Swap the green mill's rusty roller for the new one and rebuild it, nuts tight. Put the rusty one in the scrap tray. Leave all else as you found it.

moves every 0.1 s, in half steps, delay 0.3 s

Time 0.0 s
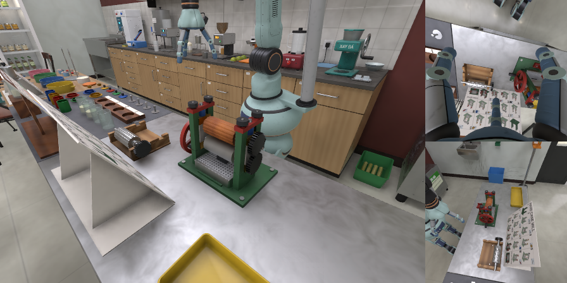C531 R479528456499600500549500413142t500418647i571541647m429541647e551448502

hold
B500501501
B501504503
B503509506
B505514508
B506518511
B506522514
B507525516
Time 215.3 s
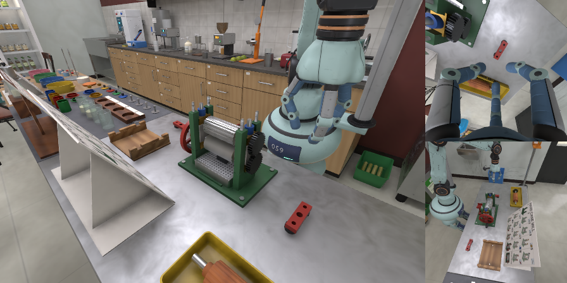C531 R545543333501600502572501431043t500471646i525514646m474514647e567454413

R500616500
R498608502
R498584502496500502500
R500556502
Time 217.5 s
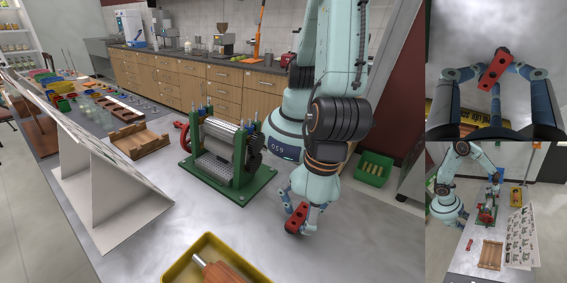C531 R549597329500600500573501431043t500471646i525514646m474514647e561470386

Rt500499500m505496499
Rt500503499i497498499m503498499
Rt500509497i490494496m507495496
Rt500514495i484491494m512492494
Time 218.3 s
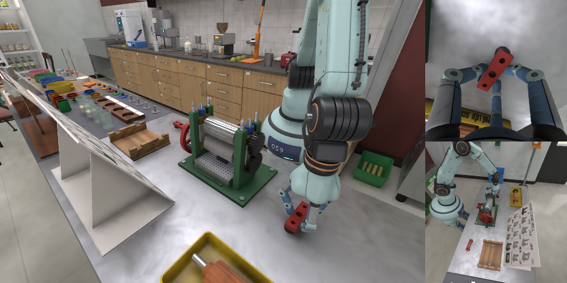C531 R549597329500600500573501431028t500474646i516512645m484511645e561470386

R500454500i499490498m502489497
R500472500
R500488500t500514494i493493495m508492495
hold
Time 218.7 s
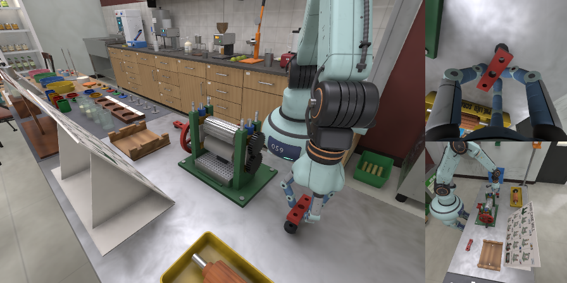C531 R549589329499600500573501431023t500474646i512511644m488511644e562467390

hold
hold
R500472500
R500442500
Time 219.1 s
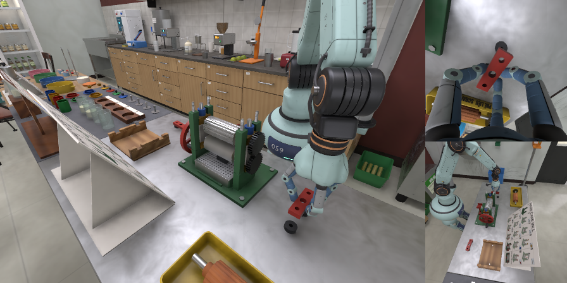C531 R549585329500600500573501431022t500474646i511511643m490511643e563465392

R500412500502500500500
R500390498
R500378498
R498378502502500500500
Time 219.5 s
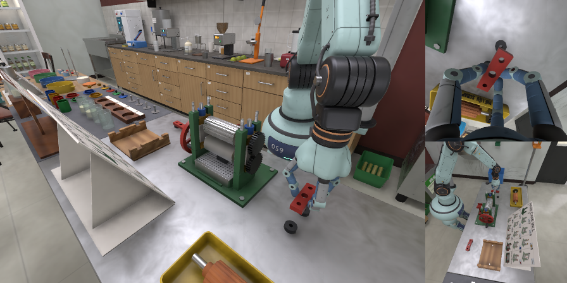C531 R549580329500600500573501431021t500474646i510511642m491511643e564463395

R491386509504498500500
R482400520
R460432546504500500500
R437466571i496492497m504491496
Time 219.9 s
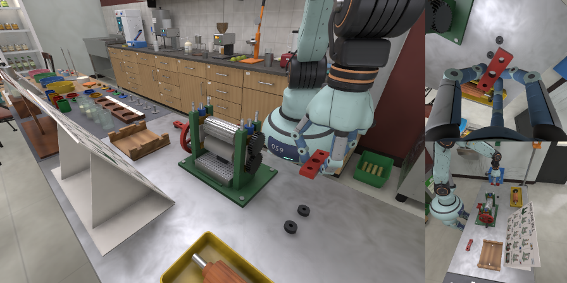C531 R549554329499600501572501431021t500474646i510511642m491511643e566457406

R423488586
R423496590504500502500
R425500588
R434504577
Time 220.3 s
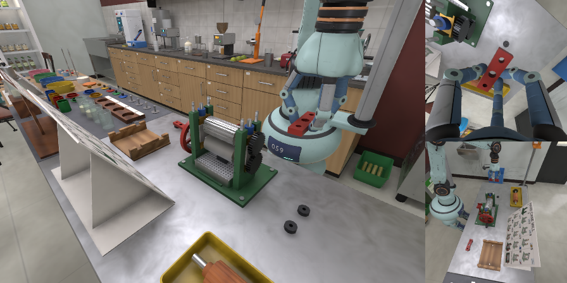C531 R541539339499600503573503432021t500474646i510511642m491511643e567453416

R453516553
R474526529
R491520511
R498506502
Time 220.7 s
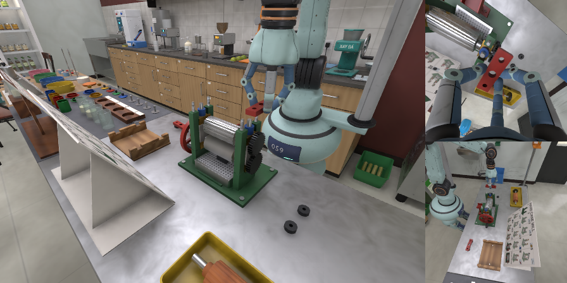C531 R525539358498600504573504432020t500474646i510511642m491511643e569450425

R500500500502500500500
hold
Rt500515495i497491497m503490497
hold
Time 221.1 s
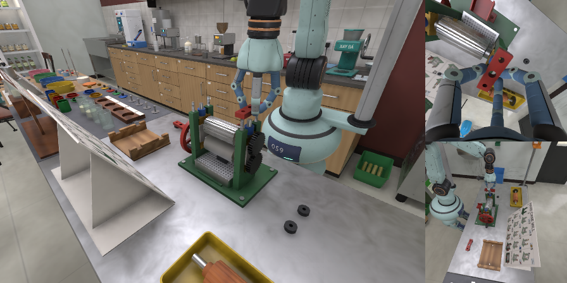C531 R521543361498600505573505432020t500474646i510511642m491511643e568450425

hold
R498506500502500504500
R498514500501502508500
R500516498
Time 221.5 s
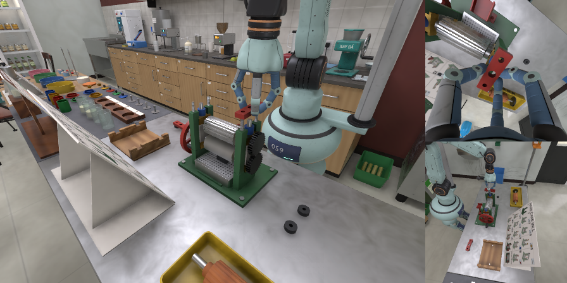C531 R521543361498600505573505432020t500474647i510510642m491510643e568450425

R500518500
R498524500
R500530502
R500526502
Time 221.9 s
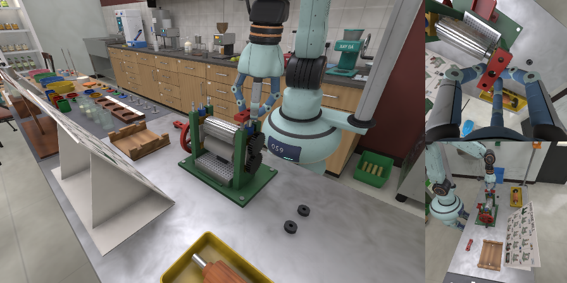C531 R521545361495600506572508431020t500474647i510510643m491510643e568451425

R500516500
R500508500
hold
hold
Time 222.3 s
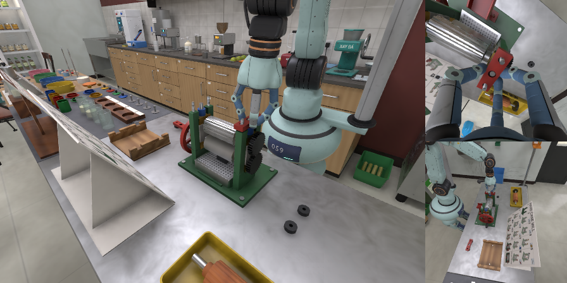C531 R521551361495600506572508431020t500474647i510510643m491510643e567451423

R500504500t500508497i498496498m502495498
Rt500501500i499500500m501500500
Rt500498500i502501500m498501500
R498504502t500496500i504502501m496502501
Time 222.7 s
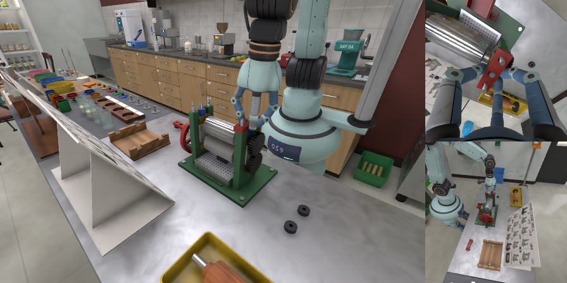C531 R521552361495600506572508431020t500474647i510510643m491510643e567451423

Ri504501500m496501500
R500502500
R500496500t500501500i502500500m498500500
R500476500
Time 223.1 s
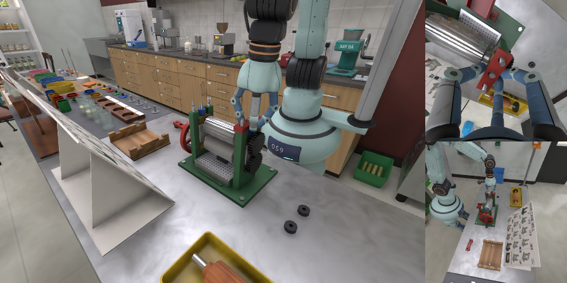C531 R521552361495600506572508431025t500471647i511512643m490512643e567451422

R500456502
R495442507500508500500
R486440516498518500500t500499500i506502502m492502502
R469460543498524502500i508502503m490502503
